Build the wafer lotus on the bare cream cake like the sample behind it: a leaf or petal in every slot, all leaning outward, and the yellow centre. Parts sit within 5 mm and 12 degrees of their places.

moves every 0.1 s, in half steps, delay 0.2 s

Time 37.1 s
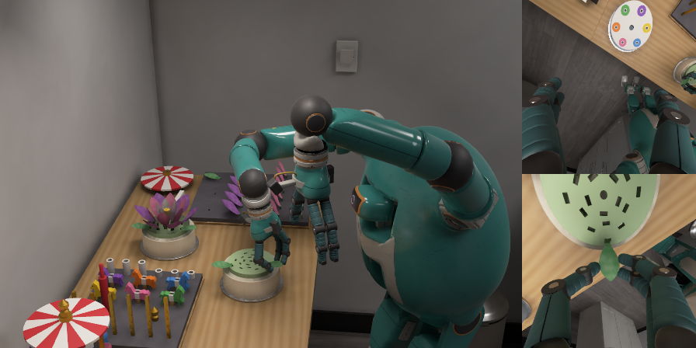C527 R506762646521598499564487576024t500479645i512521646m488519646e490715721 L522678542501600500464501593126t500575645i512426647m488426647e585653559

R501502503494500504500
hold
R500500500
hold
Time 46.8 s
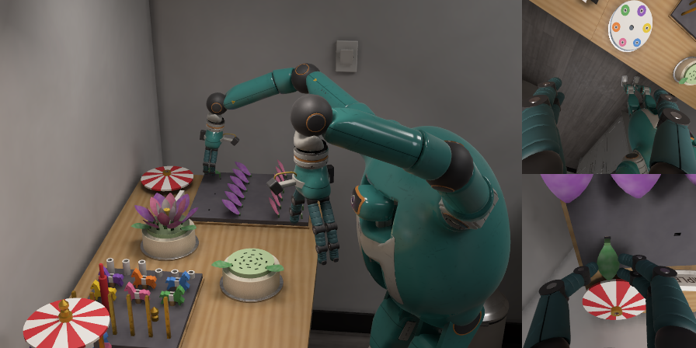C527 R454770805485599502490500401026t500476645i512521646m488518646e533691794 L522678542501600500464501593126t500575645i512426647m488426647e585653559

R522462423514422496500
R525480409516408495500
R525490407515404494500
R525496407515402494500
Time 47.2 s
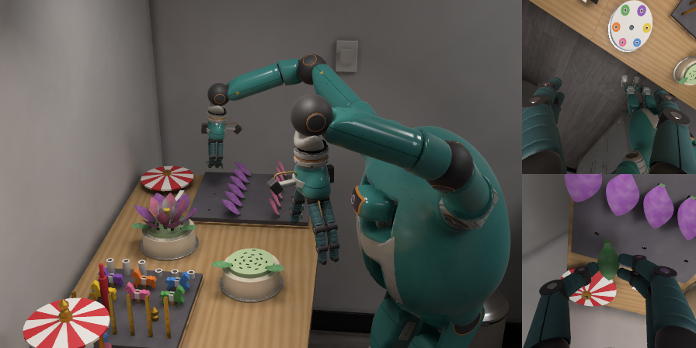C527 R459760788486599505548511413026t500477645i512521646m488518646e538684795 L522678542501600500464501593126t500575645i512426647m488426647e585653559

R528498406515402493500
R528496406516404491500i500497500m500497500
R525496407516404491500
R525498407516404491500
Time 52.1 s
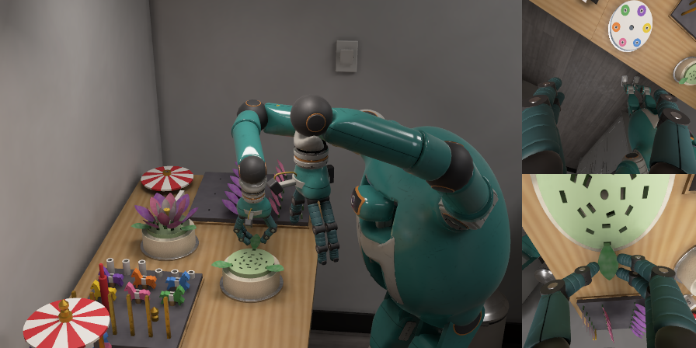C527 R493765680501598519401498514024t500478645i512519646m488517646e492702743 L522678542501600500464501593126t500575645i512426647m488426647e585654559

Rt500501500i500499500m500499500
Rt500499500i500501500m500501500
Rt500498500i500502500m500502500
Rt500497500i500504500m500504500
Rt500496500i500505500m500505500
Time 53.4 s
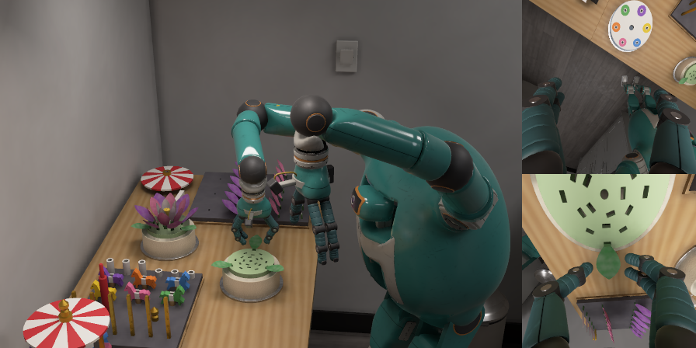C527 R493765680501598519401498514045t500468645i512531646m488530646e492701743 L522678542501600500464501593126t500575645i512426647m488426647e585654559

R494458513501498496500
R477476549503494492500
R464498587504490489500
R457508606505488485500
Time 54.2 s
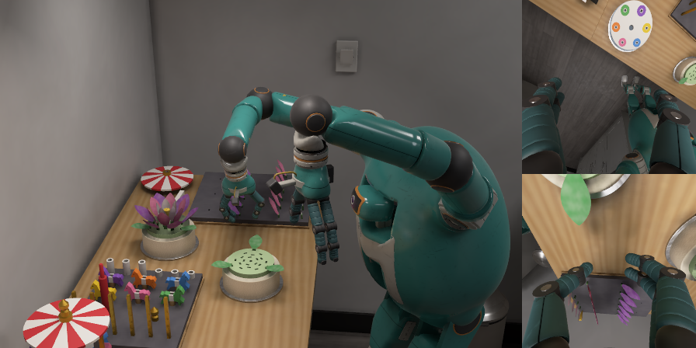C527 R482758705511597523401510504046t500468645i512531646m488531646e501697764 L522678542501600500464501593126t500575645i512426647m488426647e585653559

R454510611503486484500
R459510602503488486500
R465514590504490489500
R475522559503492492500
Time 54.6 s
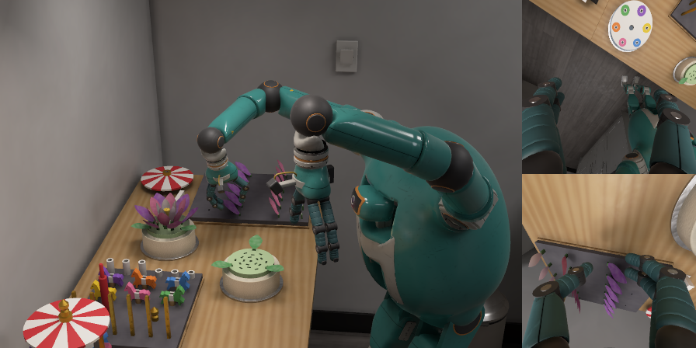C527 R472761730520594527403522495046t500468645i512531646m488531646e507697773 L522678542501600500464501593126t500575645i512426647m488426647e585654559

R488530530501496496500
R495520509
hold
R500500500
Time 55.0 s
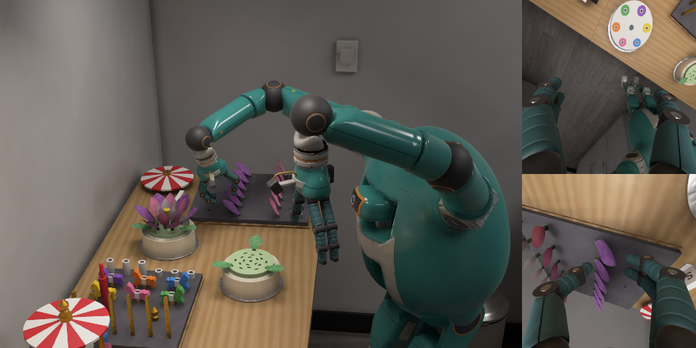C527 R468766741524593529404528491046t500468645i512531646m488531646e507699775 L522678542501600500464501593126t500575645i512426647m488426647e585654559

hold
Rt500509500i500492500m500492500
Rt500519499
Rt500520498
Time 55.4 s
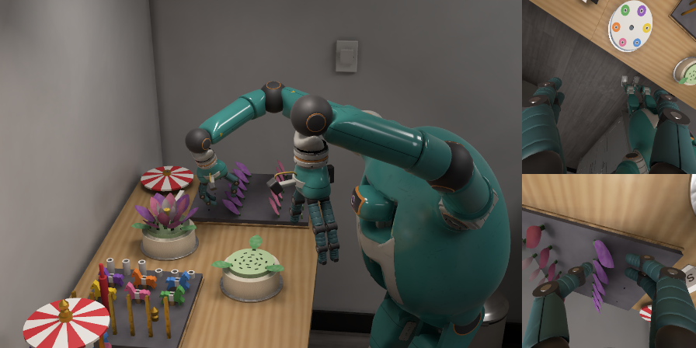C527 R468766741524593529404527491045t500468645i512531646m488530646e508699775 L522678542501600500464501593126t500575645i512426647m488426647e585654559

Rt500520496
Rt500516496
hold
Rt500505499
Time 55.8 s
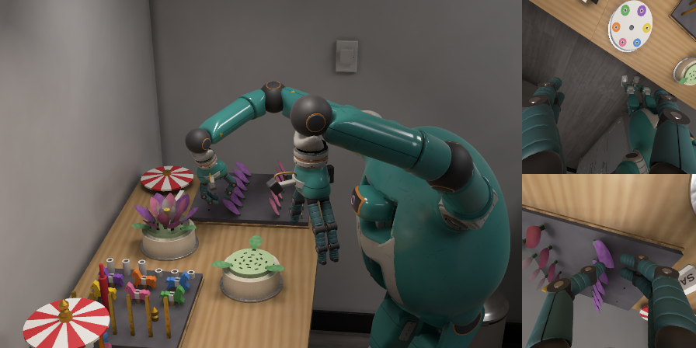C527 R468766741524593529404527491014t500492643i512523646m488523646e508699775 L522678542501600500464501593126t500575645i512426647m488426647e585654559

hold
hold
hold
R509512503
R519522506498500499500
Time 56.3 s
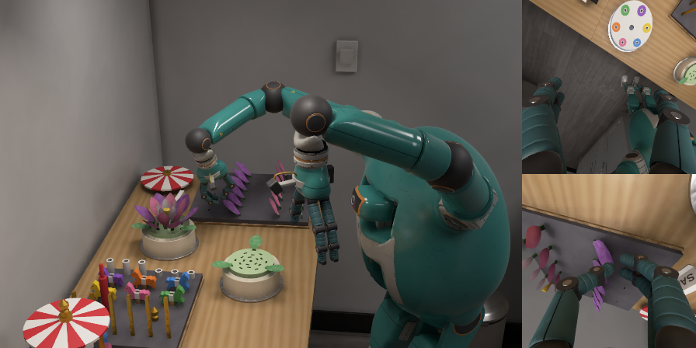C527 R468766741523593529404527491006t500499641i512523646m488523646e508699775 L522678542501600500464501593126t500575645i512426647m488426647e585654559

R520526509
R520522509
R516516508
R511512504
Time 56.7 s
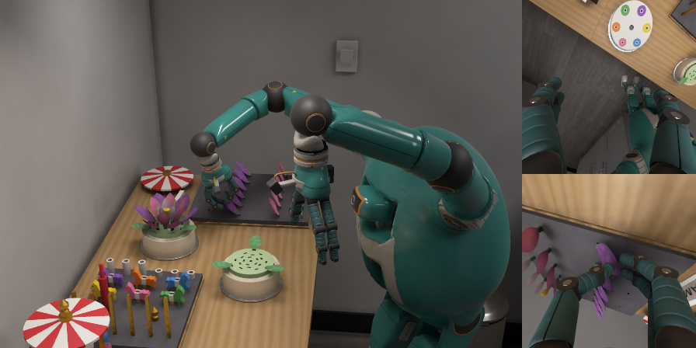C527 R472771743524593528404527491006t500499641i512523646m488523646e510700777 L522678542501600500464501593126t500575645i512426647m488426647e585654559

hold
hold
R500500500
hold
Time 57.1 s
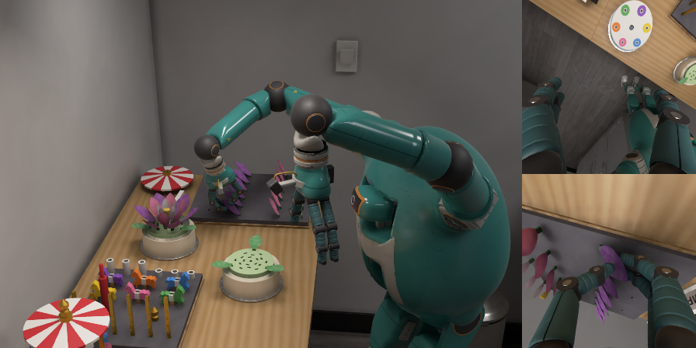C527 R473772743524593528404527491006t500499641i512523646m488523646e510700778 L522678542501600500464501593126t500575645i512426647m488426647e585654559

Rt500505497i500498501m500498501
hold
Rt500505497
Rt500503498i500498501m500498501
Rm500498500
Ri500498500m500498500
Ri500497500m500497500
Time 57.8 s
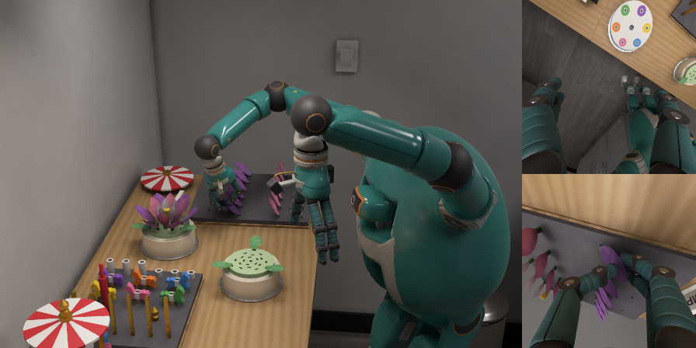C527 R473772743524593528404527491000t500505637i512521648m488520648e511700778 L522678542501600500464501593126t500575645i512426647m488426647e585654559

Rt500501500m500497500
Ri500497500m500497500
Rt500502499i500496499m500497499
Ri500496499m500496499
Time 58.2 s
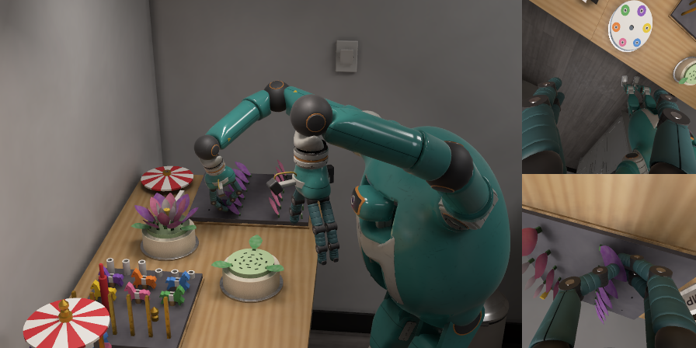C527 R473772743524593528404527491000t500506637i512519648m488518648e511700778 L522678542501600500464501593126t500575645i512426647m488426647e585654559

Rt500503498i500496499
Rt500503497i500496499m500496499
Rt500504497
R500492500i500496499
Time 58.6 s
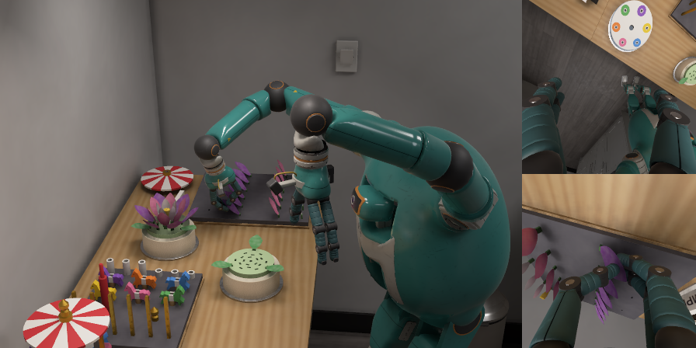C527 R473772743524593528404527491000t500506637i512517648m488517648e511700778 L522678542501600500464501593126t500575645i512426647m488426647e585654559

R500484500e501486498
R500480500
R499476502
R500462500
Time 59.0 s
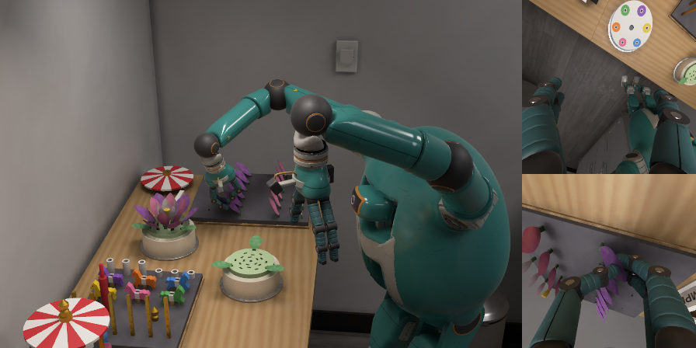C527 R473770743524593528404527491000t500506637i512517648m488517648e511698778 L522678542501600500464501593126t500575645i512426647m488426647e586653559

R500446494
R500440464
R501444429497502501500
R501462399495502502500
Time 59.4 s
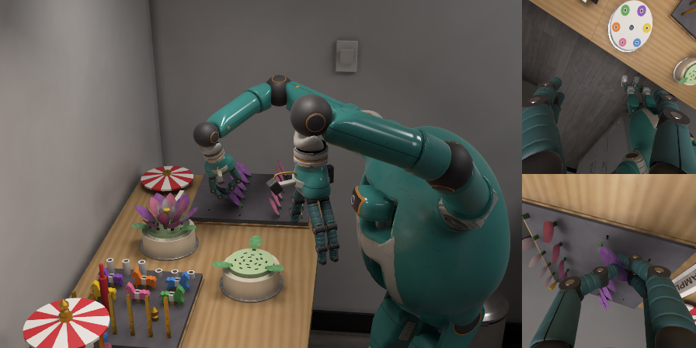C527 R473759740524593528404527491000t500506637i512517648m488517648e511695777 L522678542501600500464501593126t500575645i512426647m488426647e585653559

R502482384494504504500
R500492382496504505500
R501492380494504504500e458500424
R503492380492504504500e464484420
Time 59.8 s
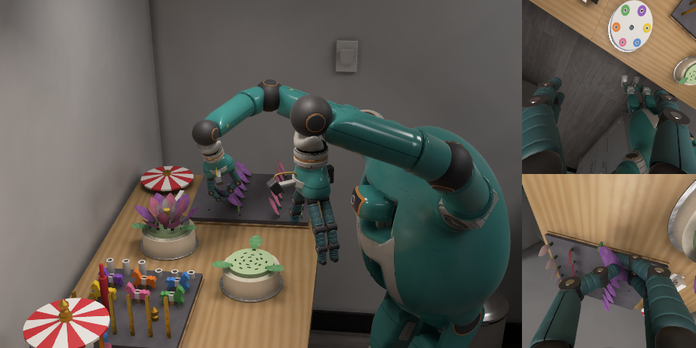C527 R474753716522595524403524492000t500506637i512517648m488517648e501697765 L522678542501600500464501593126t500575645i512426647m488426647e585653559

R502490382494504504500e467486417
R502494382494504504500e468500413
R500492382494504504500e475502411
R502492389494502504500
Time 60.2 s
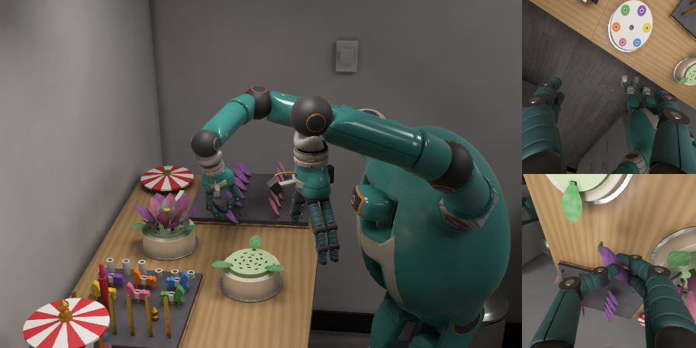C527 R474752689520596519402521494000t500506637i512517648m488517648e494695746 L522679542502600500464501593126t500575645i512426647m488426647e585654559

R504496402494502504500
R502508431495502502500
R499516460
R499514485
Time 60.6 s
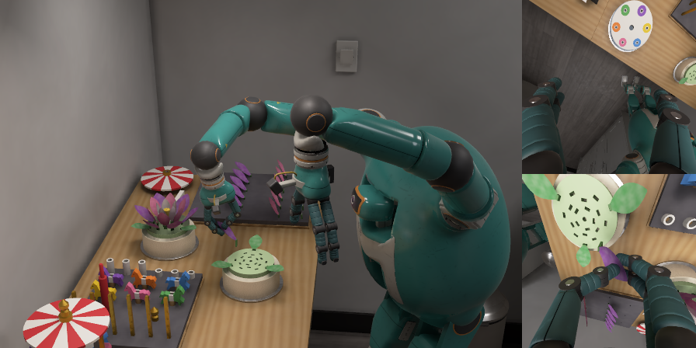C527 R475751668518597515402519495000t500506637i512517648m488517648e491696729 L522678541501600500464501593126t500575645i512426647m488426647e586653559

hold
hold
hold
R498504495500502500500
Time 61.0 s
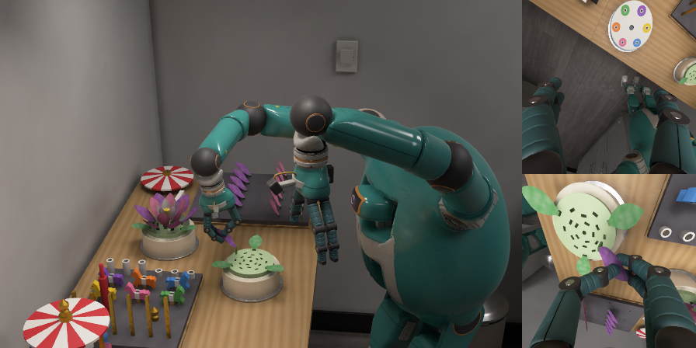C527 R475753666518597515402519495000t500506637i512517648m488517648e490697727 L522678542501600500464501593126t500575645i512426647m488426647e585653559

R495508490502504501500
R496510488
R498510489503502499500
R499510496
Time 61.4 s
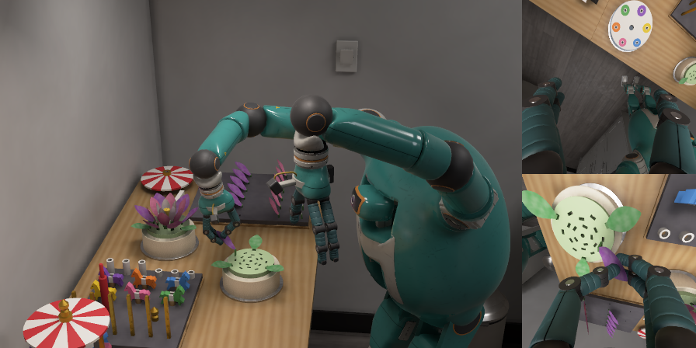C527 R474754664518597515402518497000t500506637i512517648m488517648e490698725 L522678542501600500464501593126t500575645i512426647m488426647e585653559

R499508502500502500500
R501506504
R501506503
R501504503
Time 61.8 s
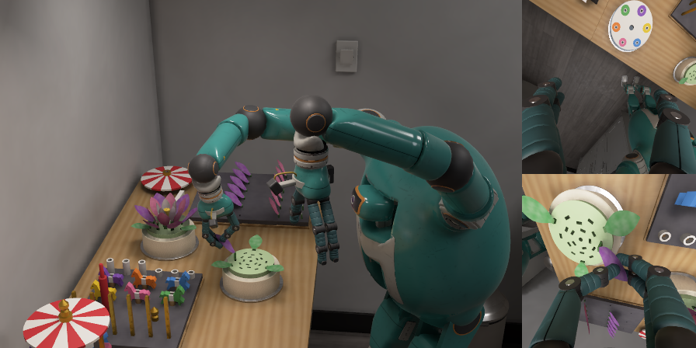C527 R474756664519597516402519499000t500506637i512517648m488517648e490699724 L522678542501600500464501593126t500575645i512426647m488426647e586653559

R501504503503500499500
R499506496509500499500
R499508489515500499500
R501510485520500498500e504492446
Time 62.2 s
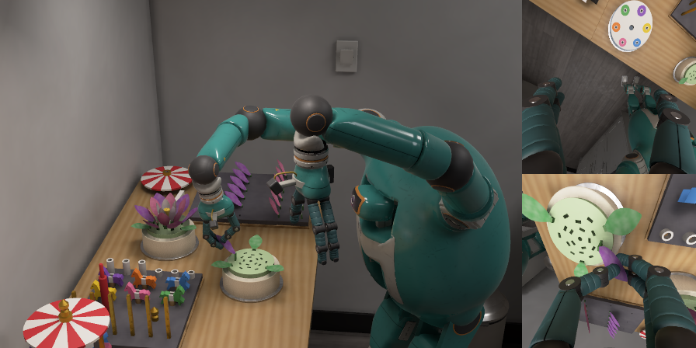C527 R474757664519596519402520499000t500506636i512517648m488518648e490699722 L522678542501600500464501593126t500575645i512426647m488426647e586653559

R498512487520500498500e506486445
R498508493e505492466
Re502498488
R500500500500500500500
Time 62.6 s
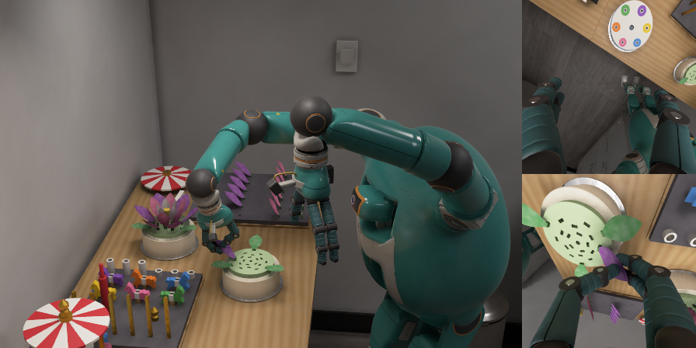C527 R474760662520593530402521502000t500506636i512517648m488518648e491698713 L522678541501600500464501593126t500575645i512426647m488426647e585653559

hold
hold
R500498500
hold
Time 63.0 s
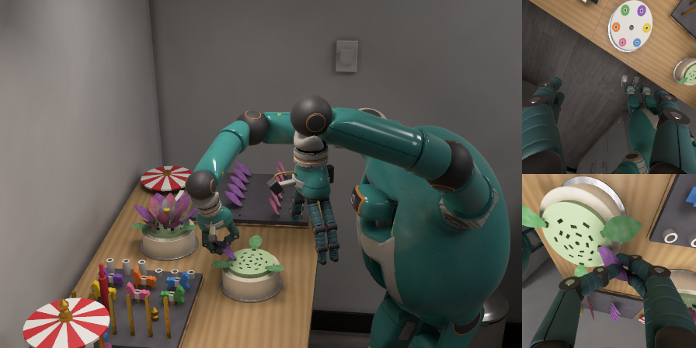C527 R474760662521593530402521502000t500506636i512517648m488518648e491698712 L522678542501600500464501593126t500575645i512426647m488426647e585653559

Rt500495504i500502500m500502500
hold
Rt500495504
Rt500495503i500502500m500502500
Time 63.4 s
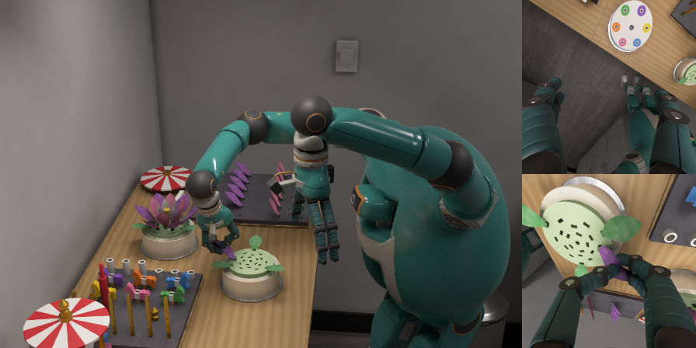C527 R474759662520593530402521502000t500503639i512518648m488519648e491698712 L522678542501600500464501593126t500575645i512426647m488426647e586653559

Rt500497501
hold
Ri500502500m500502500
hold
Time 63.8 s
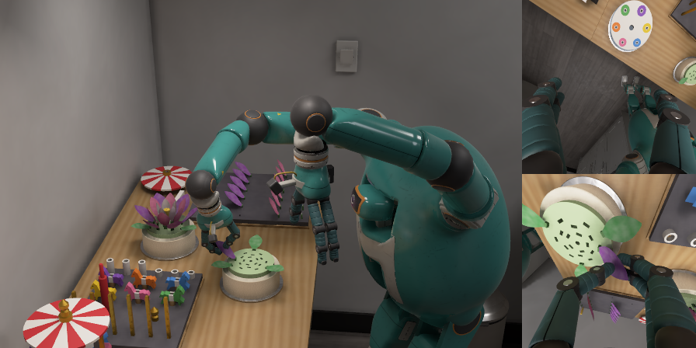C527 R474759662520593530402521502004t500499641i512520648m488521648e491698712 L522678542501600500464501593126t500575645i512426647m488426647e586653559

hold
Ri500502499m500502499
hold
hold
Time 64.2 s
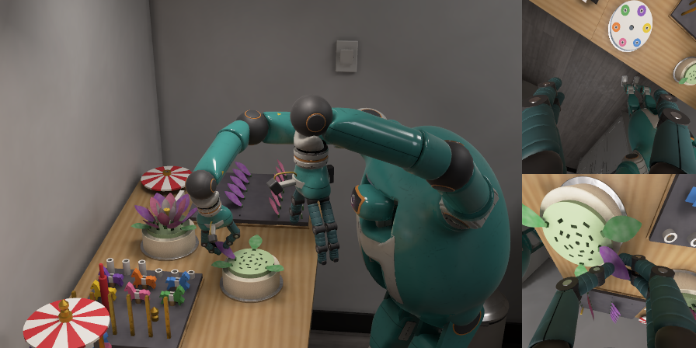C527 R474759662520593530402521502006t500499641i512522647m488523647e491698712 L522678542501600500464501593126t500575645i512426647m488426647e586653559

Rm500500499
R496496499t500501500
R489488494e503480486
R484472492e505468479
R482458492e508470482
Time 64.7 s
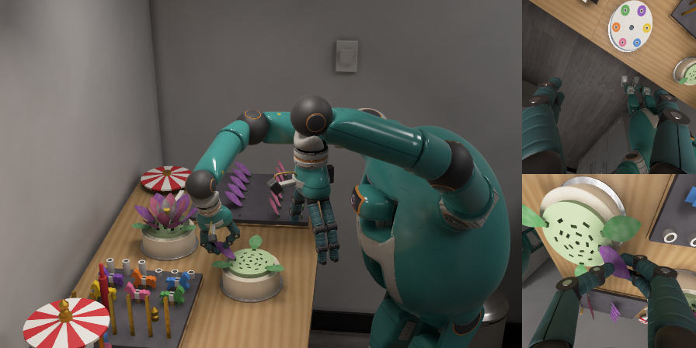C527 R473759662521593530402521502006t500499641i512523647m488523646e492696711 L522678542501600500464501593126t500575645i512426647m488426647e585653559

R487448514500498500500e508460503
R493450551e502456545
R497462583499498497500e497464582
R499486608498498495500
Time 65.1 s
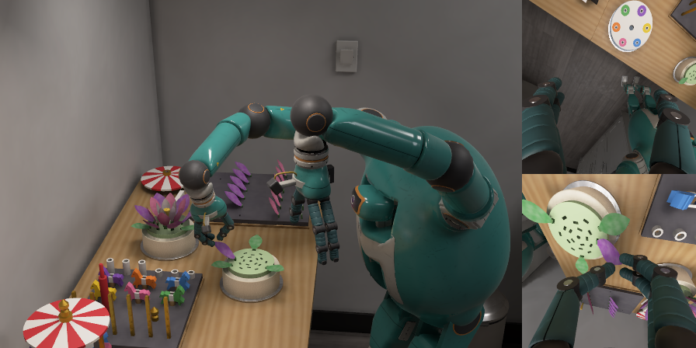C527 R470749663520593531402521501006t500500641i512523647m488523646e493687713 L522678541501600500464501593126t500575645i512426647m488426647e586653559

R500498618499496497500
R499506620499496497500
R499506620499496497500
R499504620499496496500
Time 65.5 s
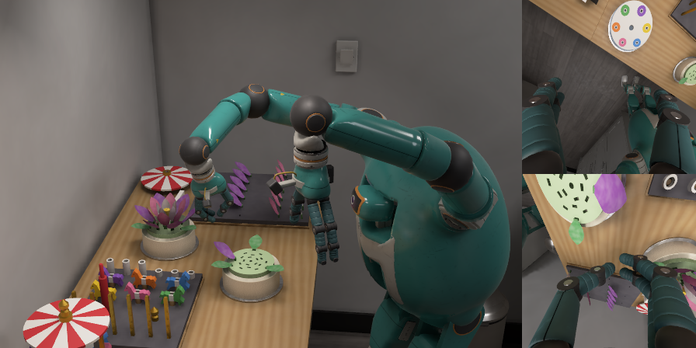C527 R470746687521593530403523498006t500500641i512523647m488523646e494684738 L522678542501600500464501593126t500575645i512426647m488426647e585653559

R499504620499496496500e534494592
R500504618e540494588
R499504620499498497500e544498583
R499506620499496497500
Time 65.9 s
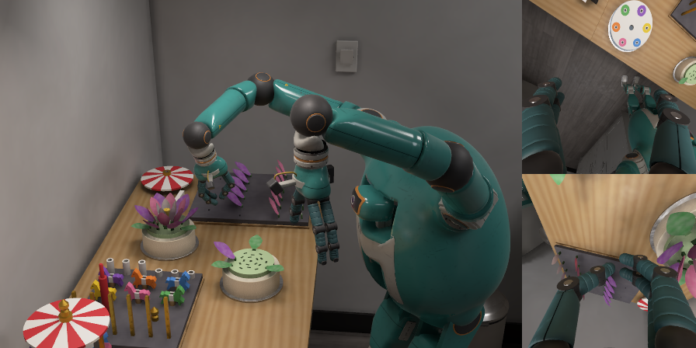C527 R470747714522593529403524495006t500500641i512523647m488523646e501684759 L522678542501600500464501593126t500575645i512426647m488426647e586653559

R500510618499496497500
R501524614499496496500
R499542597499496497500
R499566571
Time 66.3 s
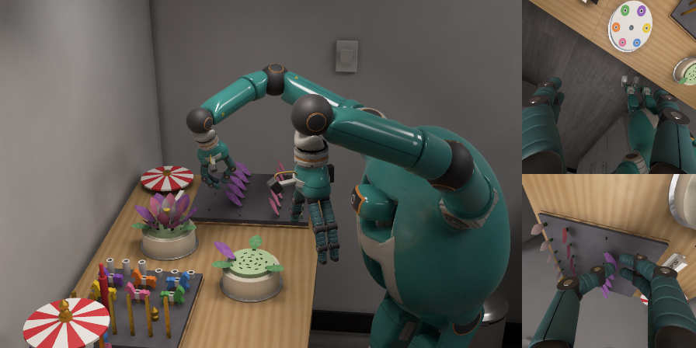C527 R470750741523593529404526492006t500500641i512523647m488523646e512685775 L522678542501600500464501593126t500575645i512426647m488426647e585653559

R498572542
R499558516
R500538500
R501516498
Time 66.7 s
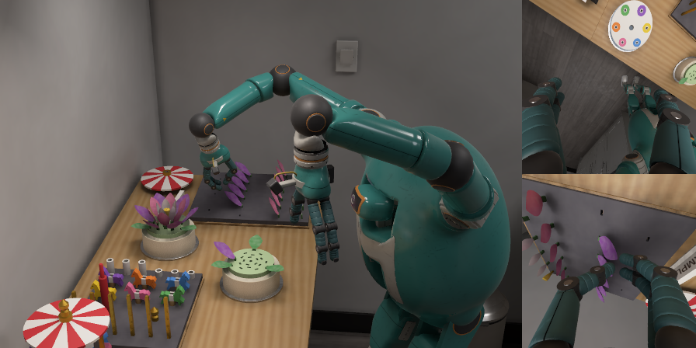C527 R469763754523593529404527491006t500500641i512523647m488523646e514689779 L522678542501600500464501593126t500575645i512426647m488426647e586653559

hold
hold
R509510503498500499500t500499500
R517522506
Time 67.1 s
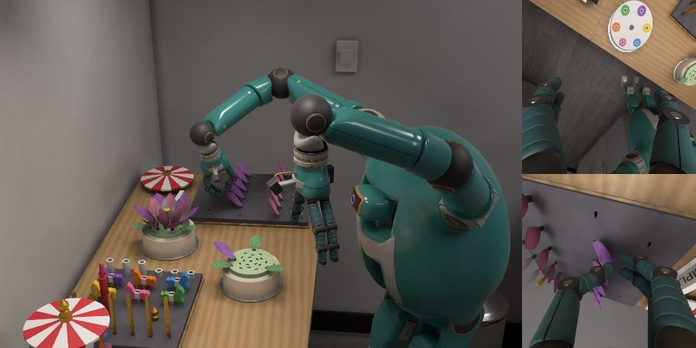C527 R469766754523593529404527491006t500500641i512523647m488523646e514690779 L522678542501600500464501593126t500575645i512426647m488426647e586653559

R520524509
R520520509
R514516507
R509510505
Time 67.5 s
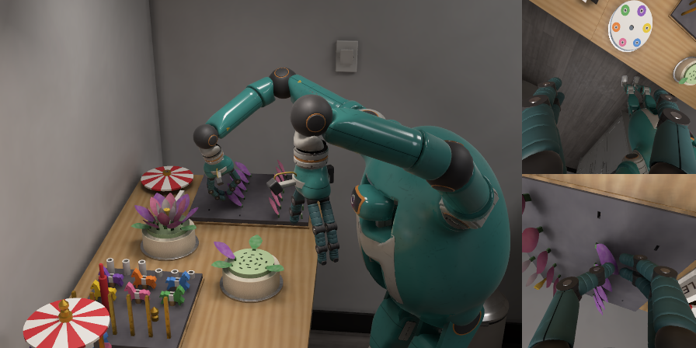C527 R473771756523593528404527491006t500499641i512523647m488523646e516690781 L522678542501600500464501593126t500575645i512426647m488426647e586653559

R506506502
hold
hold
hold
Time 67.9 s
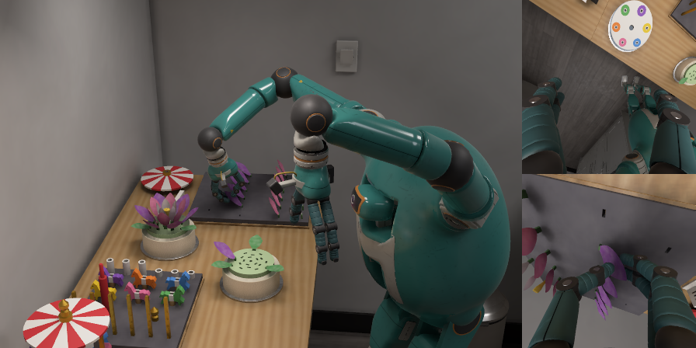C527 R475773756523593528404527491007t500499641i512523647m488523646e516691782 L522678542501600500464501593126t500575645i512426647m488426647e586653559

Rt500505497i500498501m500498501
hold
Rt500505497
Rt500504498i500498500
Ri500497500m500498501
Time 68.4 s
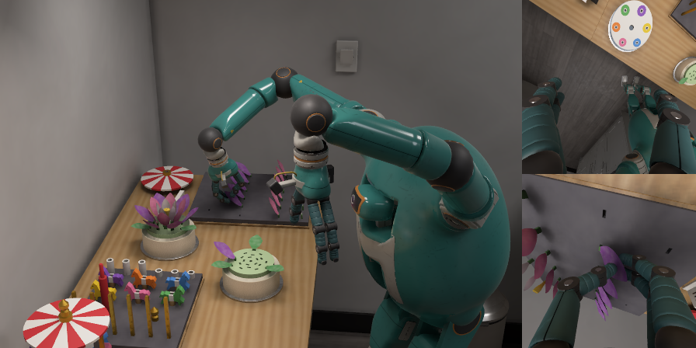C527 R475773756523593528404527491000t500504638i512521648m488521647e516691782 L522678542501600500464501593126t500575645i512426647m488426647e586653559

Rm500498500
Ri500497500m500498500
Ri500497499m500497499
Rt500501499i500496499
Rt500502498i500496499m500497500
hold
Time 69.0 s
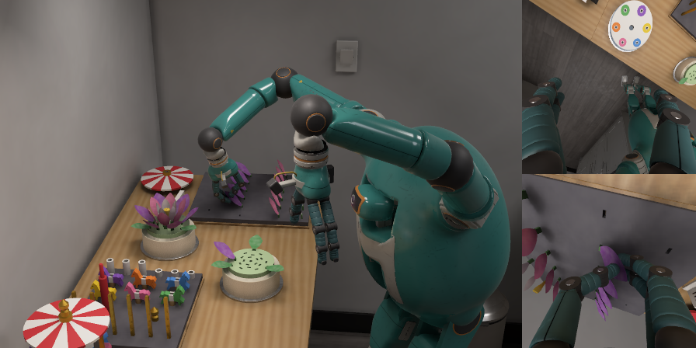C527 R475773756523593528404527491000t500506638i512518648m488519647e516691782 L522678542501600500464501593126t500575645i512426647m488426647e586653559

Ri500496499
Rt500503498m500497500
Rm500496499
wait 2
R500492500
R500484500
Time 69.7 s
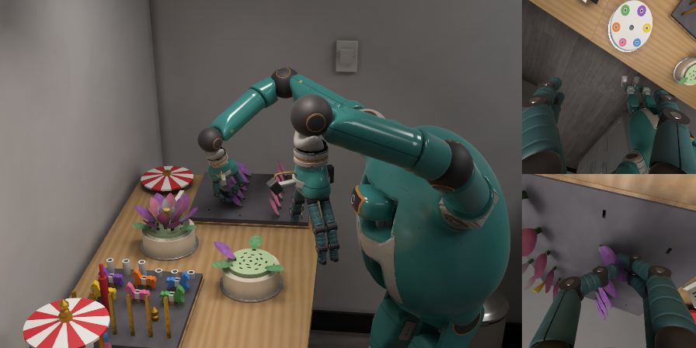C527 R475773756523593528404527491000t500506637i512517647m488517648e516691782 L522678542501600500464501593126t500575645i512426647m488426647e586653559

R500478500
R500476500
R500460500
R500444494501498498500
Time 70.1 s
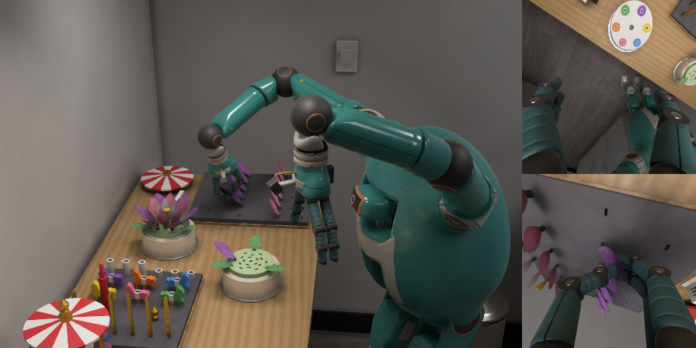C527 R475769756523593528404527491000t500506637i512517647m488517648e517689783 L522678542501600500464501593126t500575645i512426647m488426647e586653559

R500440458498490499500
R500448420494480500500t500501499
R502468395492474499500t500502499m500496499e465488460
R502484382492470499500i500496499
